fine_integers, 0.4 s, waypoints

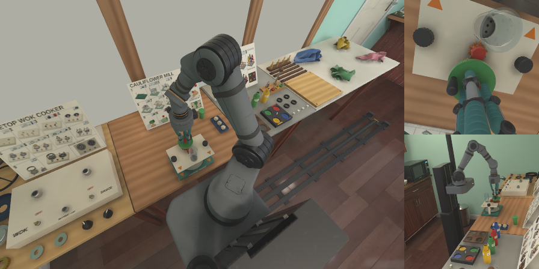R 421 -20 157, 0 0 -100, -85 53 0, 21. Base. Head -31 55. Camera 1 132 836, 49 -29 -82, -52 -86 0
42058,-2007,15654,15263,-27429,14,2141,0,0,0,-5435,9659

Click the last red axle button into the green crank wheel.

42161,-1836,15854,15279,-27453,-14,3361,0,-43,-1,-5281,9689
